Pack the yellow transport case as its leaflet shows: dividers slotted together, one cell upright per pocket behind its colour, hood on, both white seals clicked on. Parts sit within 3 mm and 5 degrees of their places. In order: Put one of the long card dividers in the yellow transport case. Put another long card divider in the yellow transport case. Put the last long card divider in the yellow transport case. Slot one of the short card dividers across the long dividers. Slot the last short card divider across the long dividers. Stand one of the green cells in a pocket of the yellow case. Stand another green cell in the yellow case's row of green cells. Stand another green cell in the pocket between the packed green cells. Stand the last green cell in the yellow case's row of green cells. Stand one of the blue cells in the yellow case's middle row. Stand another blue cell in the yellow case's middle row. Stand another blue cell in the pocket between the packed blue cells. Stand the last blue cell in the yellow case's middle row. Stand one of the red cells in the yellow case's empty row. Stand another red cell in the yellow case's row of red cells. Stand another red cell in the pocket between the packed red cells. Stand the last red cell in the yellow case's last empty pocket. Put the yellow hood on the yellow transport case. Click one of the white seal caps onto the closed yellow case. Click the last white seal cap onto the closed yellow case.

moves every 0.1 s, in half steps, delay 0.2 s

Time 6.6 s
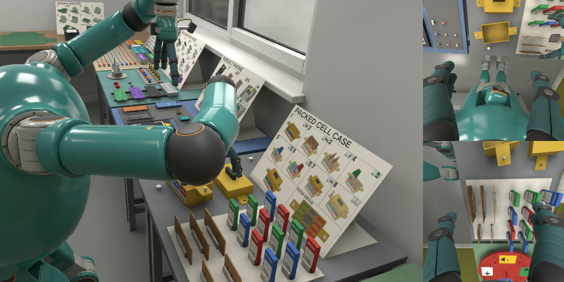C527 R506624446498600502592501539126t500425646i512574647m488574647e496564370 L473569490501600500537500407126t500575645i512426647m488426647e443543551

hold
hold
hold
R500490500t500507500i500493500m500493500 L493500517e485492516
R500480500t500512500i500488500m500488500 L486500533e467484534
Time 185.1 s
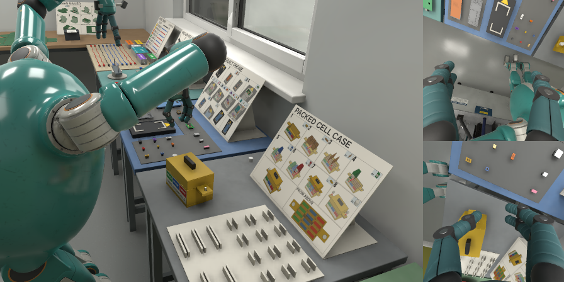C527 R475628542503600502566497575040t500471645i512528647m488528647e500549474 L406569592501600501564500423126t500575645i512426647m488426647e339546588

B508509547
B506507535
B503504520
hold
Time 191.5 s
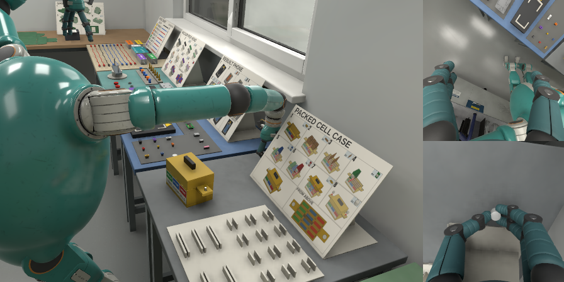C527 R561662539501600499586499551005t500489643i512512645m488511645e520580481 L378569600501600501579500438126t500575645i512426647m488426647e313546582

R440426469500500500500
R435428459
R433438446500500500500
R435452432e503450415
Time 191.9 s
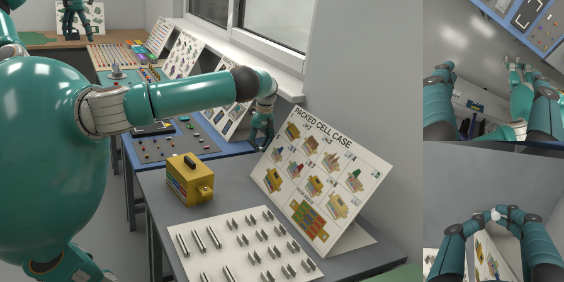C527 R548647533502600500586498551005t500489643i512512645m488511645e523565466 L378569600501600501579500438126t500575645i512426647m488426647e313546582

R441466421500500500500e500460410
R443478413e495474408
R446484410500500500500
R445494406498500499500
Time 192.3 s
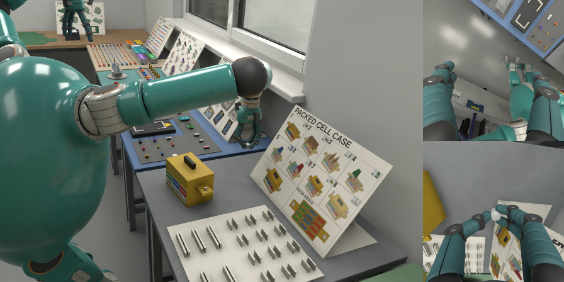C527 R535639517503600501586497551005t500489643i512512645m488511645e523556446 L378569600501600501579500438126t500575645i512426647m488426647e313546582

R447490408
R447490408
R448492409500500500500
R447498408
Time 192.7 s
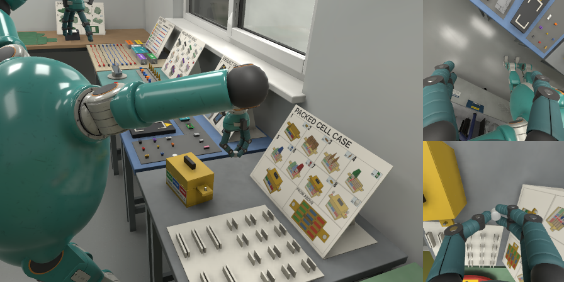C527 R524637499504600501586496551005t500489643i512512645m488511645e521556430 L378569600501600501579500438126t500575645i512426647m488426647e313546582

R446504410498500499500
R448518417
R453528429500500500500
R473522452500502500500e472530454
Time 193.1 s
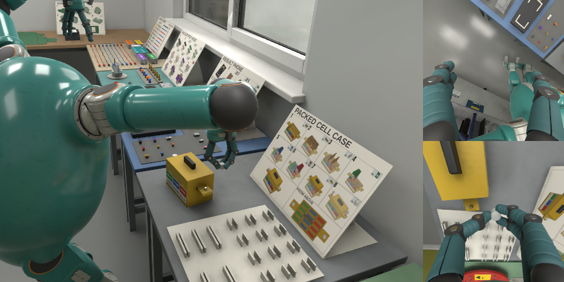C527 R510638477505600502586495551005t500489643i512512645m488511645e511560404 L378569600501600501579500438126t500575645i512426647m488426647e313546582

R490512478e489542474
R491512495e500550487
R491512495e499548491
R496508493e494542486
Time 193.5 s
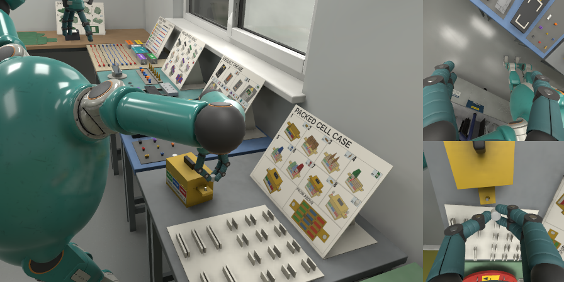C527 R506641471505600502586495550005t500489643i512512645m488511645e507568397 L378569600501600501579500438126t500575645i512426647m488426647e313546582

R496506493499500502500e493538488
R495504494e496528493
Re499514498
hold
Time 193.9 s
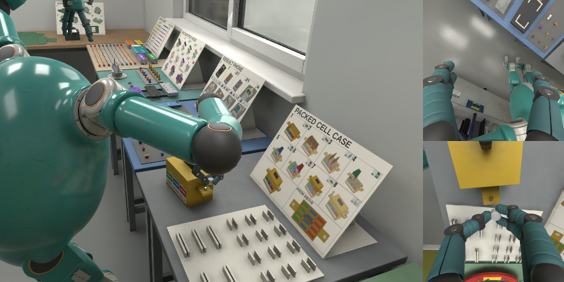C527 R505643470504600501586496551005t500489643i512512645m488511645e505577394 L378569600501600501579500438126t500575645i512426647m488426647e313546582

hold
hold
Rt500523488i500479490m500480491
hold
hold
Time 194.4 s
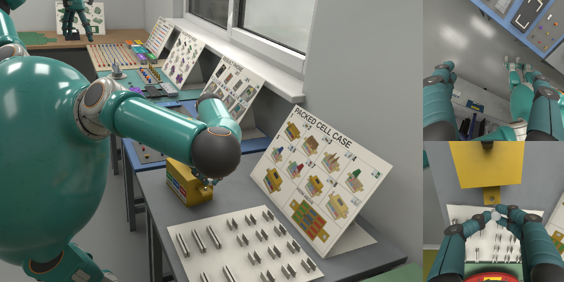C527 R505643470504600501586496551005t500489643i512511645m488511645e505577394 L378569600501600501579500438126t500575645i512426647m488426647e313546582

hold
hold
Rt500522488i500481491m500482492
hold
Rt500521489m500483492
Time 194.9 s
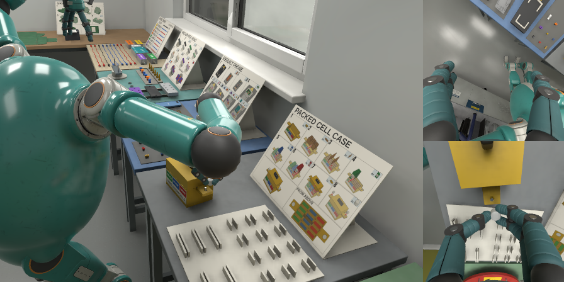C527 R505643470504600501586496551005t500489644i512511645m488511645e505577394 L378569600501600501579500438126t500575645i512426647m488426647e313546582

hold
R502500501
R505500504 B498501500
R509500505 B495503500
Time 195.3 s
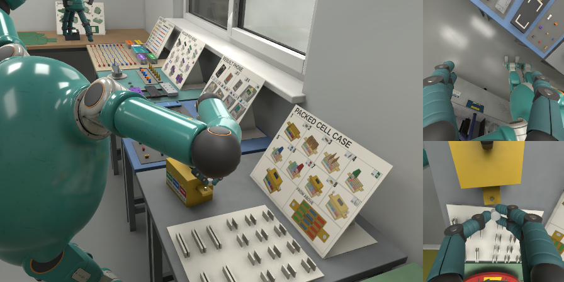C527 R505643470504600501586496551005t500489644i512511645m488511645e505577394 L378569600501600501579500438126t500575645i512426647m488426647e313546582

R513500504 B493504500
R517498507 B491505500
R522500509 B489507500
R526500510 B488507500
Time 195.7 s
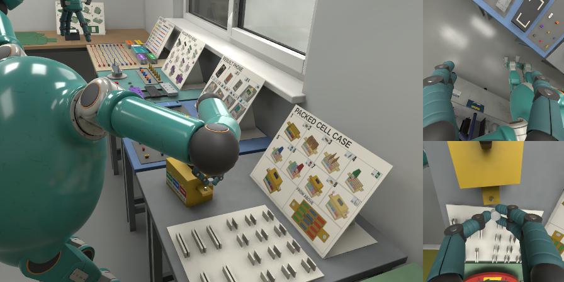C527 R505643470504600501586496550005t500489644i512511645m488511645e504575395 L375569599501600501579500438126t500575645i512426647m488426647e311546581

R524500510t500520490i500482492 B489507500
R522500509 B490506500
R519500508 B491505500
R515500507 B493504500
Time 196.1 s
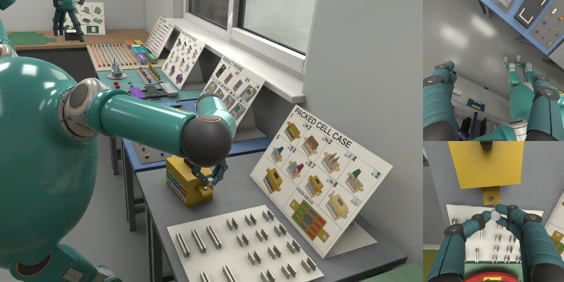C527 R505643470504600501586496551005t500489644i512511645m488511645e501571395 L370569596501600501579500438126t500575645i512426647m488426647e306546579

R508500502 B496502500
Rm500484493
Ri500483492
hold
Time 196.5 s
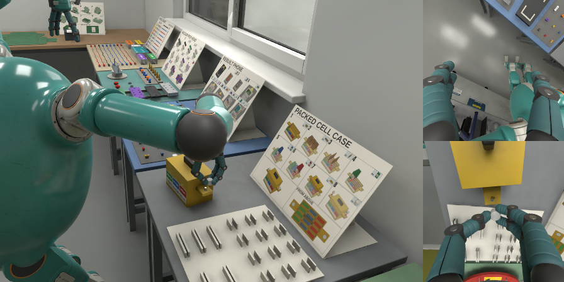C527 R504643469504600501586496551005t500489644i512511645m488511645e499569396 L367569595501600501579500438126t500575645i512426647m488426647e302546578

hold
hold
R494502505
R488506511
